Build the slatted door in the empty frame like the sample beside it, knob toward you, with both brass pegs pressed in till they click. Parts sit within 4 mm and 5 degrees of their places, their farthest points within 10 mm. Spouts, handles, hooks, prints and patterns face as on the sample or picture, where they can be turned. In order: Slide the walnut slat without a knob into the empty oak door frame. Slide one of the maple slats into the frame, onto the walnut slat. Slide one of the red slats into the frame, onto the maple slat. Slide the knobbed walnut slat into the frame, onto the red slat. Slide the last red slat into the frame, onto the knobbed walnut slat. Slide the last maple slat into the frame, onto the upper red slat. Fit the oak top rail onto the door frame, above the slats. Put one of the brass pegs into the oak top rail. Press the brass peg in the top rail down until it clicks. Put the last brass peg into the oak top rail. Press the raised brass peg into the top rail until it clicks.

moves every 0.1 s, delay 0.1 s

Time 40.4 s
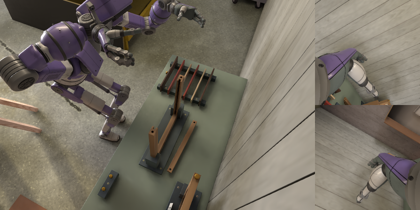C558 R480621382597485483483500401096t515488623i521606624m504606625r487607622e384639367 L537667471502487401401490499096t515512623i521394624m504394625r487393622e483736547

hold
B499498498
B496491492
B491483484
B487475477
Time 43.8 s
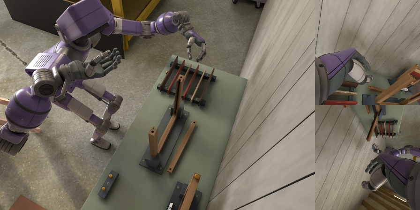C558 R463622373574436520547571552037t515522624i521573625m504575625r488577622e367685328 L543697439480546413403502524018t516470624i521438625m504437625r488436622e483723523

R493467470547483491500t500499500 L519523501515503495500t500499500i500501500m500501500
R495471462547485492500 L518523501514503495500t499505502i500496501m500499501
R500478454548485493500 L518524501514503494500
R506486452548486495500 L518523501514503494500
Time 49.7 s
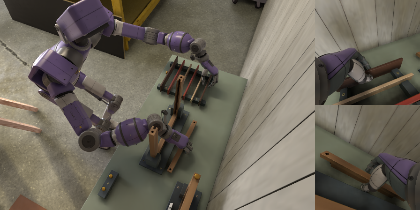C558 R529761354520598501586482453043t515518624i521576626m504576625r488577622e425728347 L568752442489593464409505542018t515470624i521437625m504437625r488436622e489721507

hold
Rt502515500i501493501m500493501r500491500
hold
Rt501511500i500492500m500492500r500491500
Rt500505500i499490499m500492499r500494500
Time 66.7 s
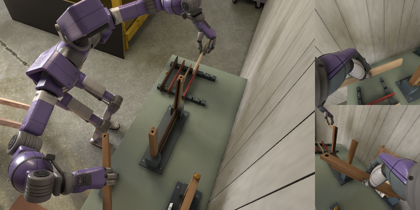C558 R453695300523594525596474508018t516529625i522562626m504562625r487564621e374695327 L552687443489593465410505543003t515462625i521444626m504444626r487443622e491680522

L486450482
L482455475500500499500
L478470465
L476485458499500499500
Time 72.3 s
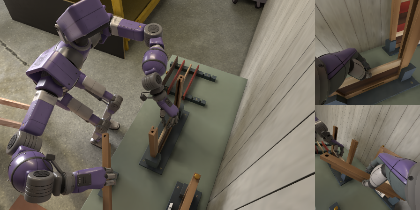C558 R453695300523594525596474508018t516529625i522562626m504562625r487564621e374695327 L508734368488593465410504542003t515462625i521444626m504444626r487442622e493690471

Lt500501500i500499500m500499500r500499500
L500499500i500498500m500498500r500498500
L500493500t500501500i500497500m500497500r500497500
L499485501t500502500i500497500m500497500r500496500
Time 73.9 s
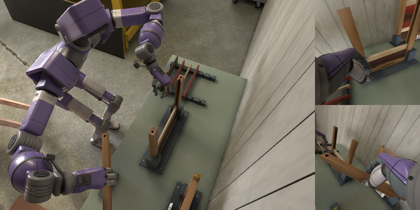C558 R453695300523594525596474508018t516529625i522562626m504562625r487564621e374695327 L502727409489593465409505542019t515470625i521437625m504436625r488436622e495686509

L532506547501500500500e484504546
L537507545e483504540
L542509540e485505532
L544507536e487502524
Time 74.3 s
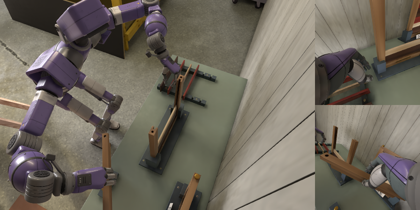C558 R453695300523594525596474508018t516529625i522562626m504562625r487564621e374695327 L515729428489593466409505542019t515470625i521437625m504436625r488436622e489688529

L545509534
L547510534
L545513532
L543518531
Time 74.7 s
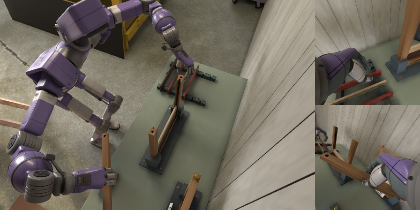C558 R453695300523594525596474508018t516529625i522562626m504562625r487564621e374695327 L534733442489593466409505542019t515470625i521437625m504436625r488436622e484689537

L535528526
L525536519e500510499
L513537510
L505531503
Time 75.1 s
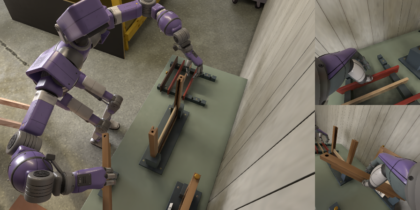C558 R453695300523594525596474508018t516529625i522562626m504562625r487564621e374695327 L547745452489593466409505542019t515470625i521437625m504436625r487436622e484693537

L500524500
L499518499
L500509499
hold
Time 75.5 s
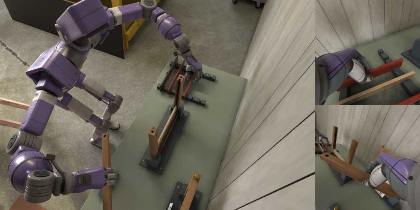C558 R453695300523594525596474508018t516529625i522562626m504562625r487564621e374695327 L547754452489593466409505542019t515470625i521437625m504436625r487436622e484697536

L500500500
hold
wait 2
Lt501490500i500506500m500507501r500506500
hold
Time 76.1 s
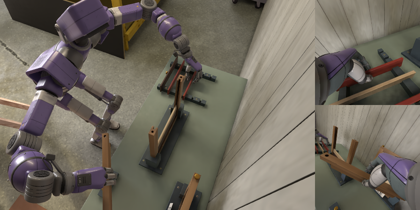C558 R453695300523594525596474508018t516529625i522562626m504562625r487564621e374695327 L547755452489593466409505542018t515470625i521437625m504436625r487436622e484698536

Li500506500m500507500
Li500505499m500503499
Lt500496498i500506499m500504498
Lt500494497i500506499m500505497
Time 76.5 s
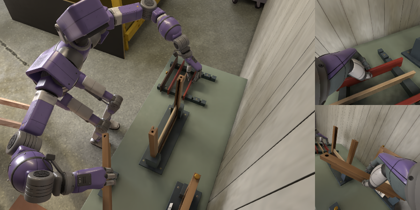C558 R453695300523594525596474508018t516529625i522562626m504562625r487564621e374695327 L547755452489593466409505542005t516463625i521443626m504443626r488442622e484698536

Lt500491496i500506499m501505497
Lt500489496i500507498m501505498
Lt500485496i499508498
Lt500483495i499509497m500505499
hold
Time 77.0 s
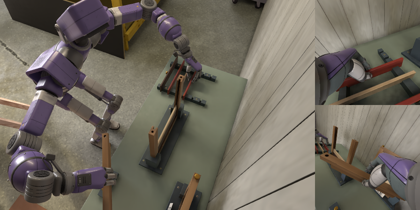C558 R453695300523594525596474508018t516529625i522562626m504562625r487564621e374695327 L547755452489593466409505542004t515463624i522445626m504445625r488442622e484698536

hold
L500493500t498497499i499500499m500500499
L500485500t498496499i499498500
L500473500t498494498m500501498
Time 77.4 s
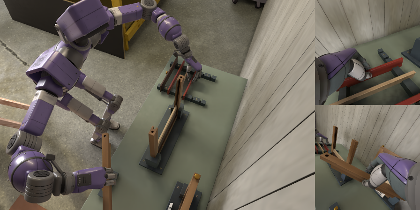C558 R453695300523594525596474508018t516529625i522562626m504562625r487564621e374695327 L547754452489594466409505542004t515463625i521444626m504444626r488442622e484697536

L500464500t498492498i500502499m500503498
L500453499t499490497m500504498e500481502
L499446499t500490497m500506498e501478500
L498443497e501478499
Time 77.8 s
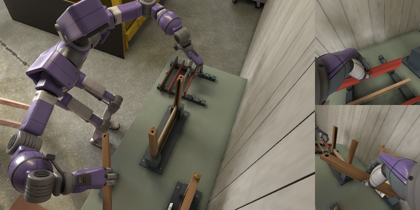C558 R453695300523594525596474508018t516529625i522562626m504562625r487564621e374695327 L547740452489593466409505542004t513461625i521442626m504443625r488442622e484692537

L497443495e502478496
L497443494
L498443495
L498444495
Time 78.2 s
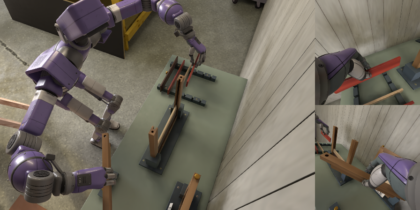C558 R453695300523594525596474508018t516529625i522562626m504562625r487564621e374694327 L546716450490593466409505542004t514461625i521441626m503443625r488442622e484683536

L498444494
L497443493e503474486
L497443493e502471484
L496444491
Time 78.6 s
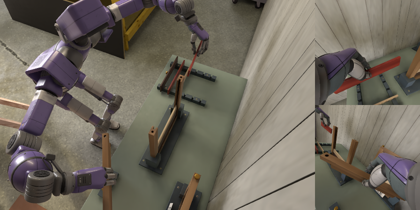C558 R453695300523594525596474508018t516529625i522562626m504562625r487564621e374694327 L545693448489593466409505542004t514461625i521441626m503443625r488442622e486674532

L494444487
L490449480500500499500
L487456472
L483469462
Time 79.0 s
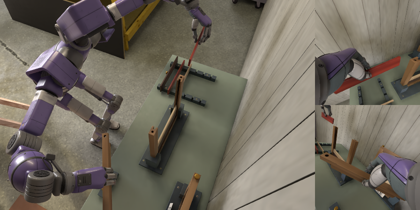C558 R453695300523594525596474508018t516529625i522562626m504562625r487564621e374695327 L543671442489594466409505542004t514461625i521441626m503443625r488442622e487663523

L480484455500500499500e501483472
L477495450e500487474
L477500450499500498500e501489473
L476501449e501491470
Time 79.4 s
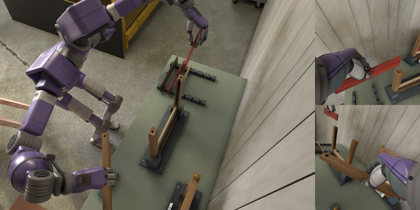C558 R453695300523594525596474508018t516529625i522562626m504562625r487564621e374695327 L535663425491594466410506542004t514461625i521441626m503443625r488442622e488656511

L476501449499501499500e500491467
L476501449499501499500e498491465
L476501448
L477501450499500498500
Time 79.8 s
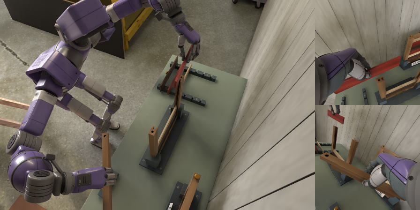C558 R453695300523594525596474508018t516529625i522562626m504562625r487564621e374694327 L525663403492593465410508543004t514461625i521441626m503443625r488442622e487652497

L476500450
L476501450e489494459
L478503452499500499500e487494459
L481507458e488497465
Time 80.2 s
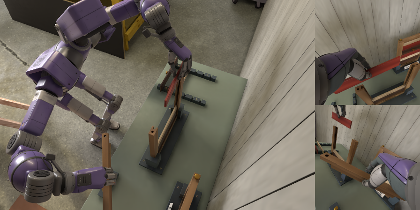C558 R453695300523594525596474508018t516529625i522562626m504562625r487564621e374694327 L515664383493593465410510543004t514461625i521441626m503443625r488442622e484649480

L484510467
L490513480500500499500
L496514490
L499509498
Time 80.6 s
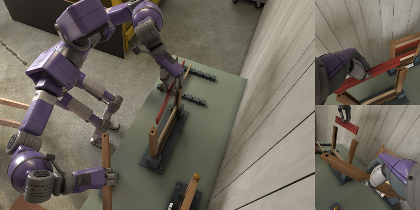C558 R453695300523594525596474508018t516529625i522562626m504562625r487564621e374694327 L509667368494593465410511543004t514461625i521441626m503443625r488442622e480649468

L500503500499500500500
hold
hold
L499502500500501500500
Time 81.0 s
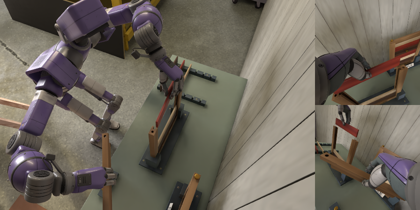C558 R453695300523594525596474508018t516529625i522562626m504562625r487564621e374694327 L509670368495593464410512543004t514461625i521441626m503443625r488442622e481650468

L499505501500503500500
L499506501499504501500
L499506501499503501500
L499505500500502500500
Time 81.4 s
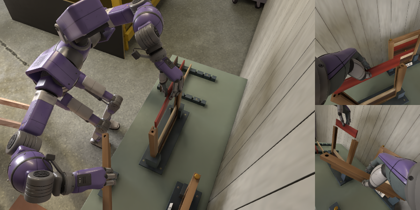C558 R453695300523594525596474508018t516529625i522562626m504562625r487564621e374694327 L508671368493593464412512546004t514461625i521441626m503443625r488442622e482652469

L499503500500502500500
L499503500
L500504501
L500506500
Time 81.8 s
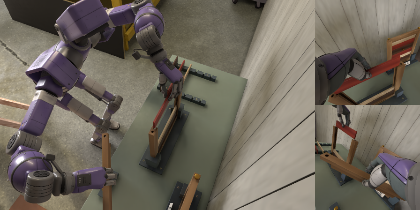C558 R453695300523594525596474508018t516529625i522562626m504562625r487564621e374694327 L508673368492593464413511548004t514461625i521441626m503443625r488442622e483653470

L500506500
L499504500
hold
hold
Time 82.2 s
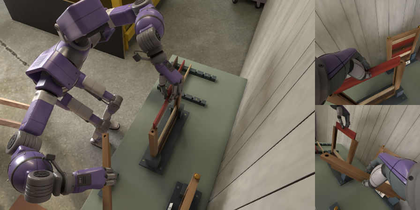C558 R453695300523594525596474508018t516529625i522562626m504562625r487564621e374694327 L508675368492593464413511548004t514461625i521441626m503443625r488442622e484654470

hold
L501506500
L501514500
L501526500501500501500e505508503
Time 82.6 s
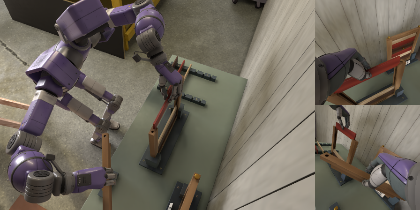C558 R453695300523594525596474508018t516529625i522562626m504562625r487564621e374694327 L508677368492593464413511548004t514461625i521441626m503443625r488442622e484654471

L500535500
L500543500
L501545500
L500547500e508518504
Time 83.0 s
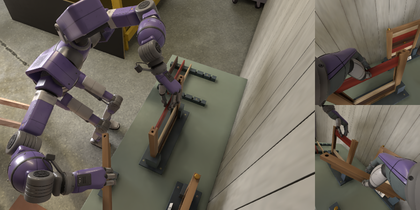C558 R453695300523594525596474508018t516529625i522562626m504562625r487564621e374694327 L508692368491593464413510548004t514461625i521441626m503443625r488442622e487659472

L500547501
L500547501
L501546500
L500538500e504517499
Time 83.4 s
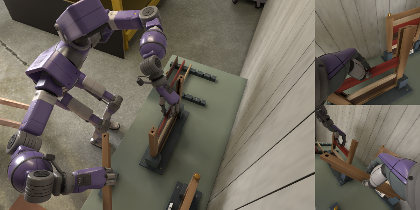C558 R453695300523594525596474508018t516529625i522562626m504562625r487564621e374694327 L508711368491593464413510548004t514461625i521441626m503443625r488442622e491668473

L499530500
L500519500
L500511500
hold
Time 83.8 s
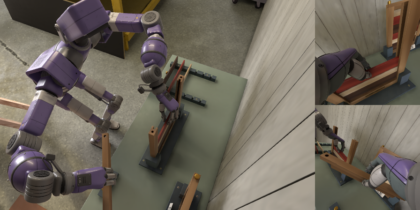C558 R453695300523594525596474508018t516529625i522562626m504562625r487564621e374695327 L508722368491593464413510548004t514461625i521441626m503443625r488442622e492674473

L500501500
L500500500
hold
Lt499499499i500502499m500501500
L500501500t499500500i500501500
Lt500501500i500499500m500499500r500499500
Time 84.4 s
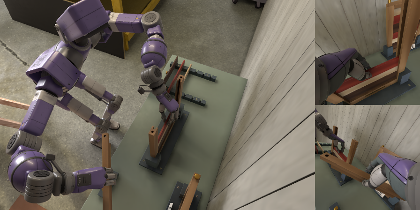C558 R453695300523594525596474508018t516529625i522562626m504562625r487564621e374695327 L508723368491593464413510548005t514462625i521441626m503443626r488442622e492675473

Li500498500r500498500
L500499500t500501500i500498500m500498500r500497500
L500492500t500502500i500497500m500497500r500497500
L499484501t500506500i500495500m500495500r500495500
L494479505t501506500
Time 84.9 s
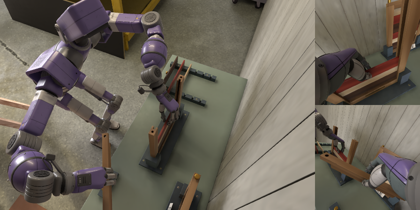C558 R453695300523594525596474508018t516529625i522562626m504562625r487564621e374695327 L508722368491593464413510548009t514464625i521439626m503441626r487439622e492675473

L487480511i500499500r500498500e499483511
L475487522
L465494533i500501499
L466501543500499500500i500501499
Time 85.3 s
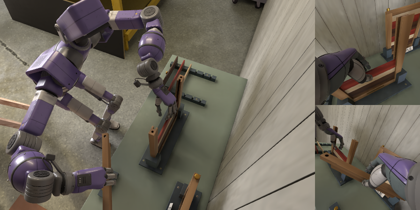C558 R453695300523594525596474508018t516529625i522562626m504562625r487564621e374694327 L503715372491593464413510548018t514470625i521436626m503437626r487436622e492669477

L476504550501499500500m501500500e503494540
L492507554502498501500e502497547
L506509556503498502500e500502551
L515511557503498502500e498508555
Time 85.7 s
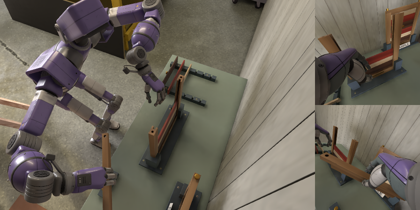C558 R453695300523594525596474508018t516529625i522562626m504562625r487564621e374695327 L493716391492593464412511546018t514470625i521437625m504437626r487436622e493667494

L518511557503498502500e494509557
L518512556503498501500e490510555
L517513554503498501500e486510553
L517513554502498501500e481510552
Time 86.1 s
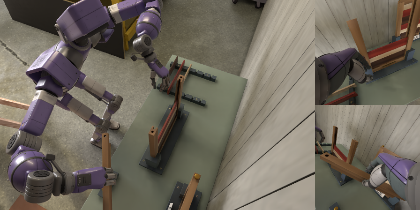C558 R453695300523594525596474508018t516529625i522562626m504562625r487564621e374694327 L499720415492594468410507544018t514470625i521437625m504437626r487436622e491670517

L517515555502498501500
L517515554
L517518554
L516520554e467517545
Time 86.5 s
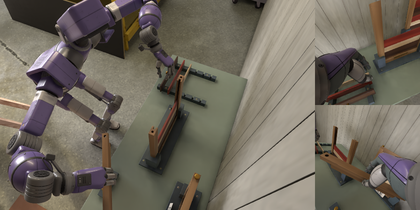C558 R453695300523594525596474508018t516529625i522562626m504562625r487564621e374695327 L506726437491595469409505542018t514470625i521437625m504437626r487436622e482676538

L516522553
L515527547
L512535539
L507535524
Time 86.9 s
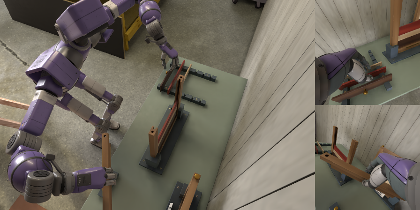C558 R453695300523594525596474508018t516529625i522562626m504562625r487564621e374694327 L513736458491595469409505542018t514470625i521437625m504437626r487436622e469684554

L503532511
L501525503
L500517500
L500509499
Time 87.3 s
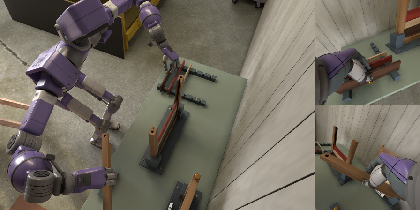C558 R453695300523594525596474508018t516529625i522562626m504562625r487564621e374694327 L515749465491595470409505542018t514470625i521437625m504437626r487436622e466688557

L500504499
hold
hold
Lt501492500i500506500m500506500r500507500
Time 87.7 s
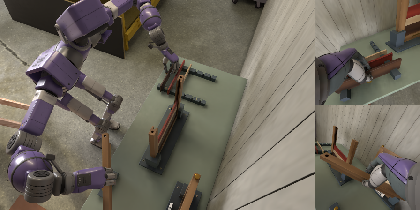C558 R453695300523594525596474508018t516529625i522562626m504562625r487564621e374694327 L515751465491595470409505542018t514470625i521437625m504437626r487436622e466689557

Lt501491500m500508500
Li500506500
Li500505500
Lt500495498i500506499m499503498
